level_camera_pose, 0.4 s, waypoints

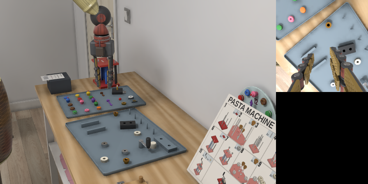R -150 554 1507, 1 100 0, 99 0 -16, 36. Base. Camera 745, 0 37 93, 100 1 0
R463639627501600500599500484036 B500500500

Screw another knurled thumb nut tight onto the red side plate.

R464650591501600500599499485036
